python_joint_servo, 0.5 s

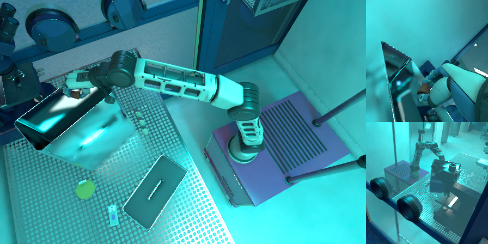R joints 24 16 -7 59 12 38 -11, 923 -397 1297, 46 -20 -86, 79 -34 50, 21, tips 13 22 104, 18 56 106, 3 56 106, -10 49 102, -23 51 92. Camera 753 67 1887, -17 -34 -92, -90 44 1
arm.servo_j([0.414, 0.271, -0.123, 1.036, 0.206, 0.671, -0.184])
arm.gripper.move(0.021)
arm.move_thumb(0.013, 0.022, 0.104)
arm.move_index(0.018, 0.056, 0.106)
arm.move_middle(0.003, 0.056, 0.106)
arm.move_ring(-0.010, 0.049, 0.102)
arm.move_little(-0.023, 0.051, 0.092)

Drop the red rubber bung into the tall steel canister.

arm.servo_j([0.413, 0.270, -0.123, 1.036, 0.205, 0.672, -0.183])
arm.gripper.move(0.029)
arm.move_thumb(0.013, 0.017, 0.105)
arm.move_index(0.018, 0.061, 0.106)
arm.move_middle(0.003, 0.061, 0.106)
arm.move_ring(-0.010, 0.055, 0.102)
arm.move_little(-0.023, 0.057, 0.092)
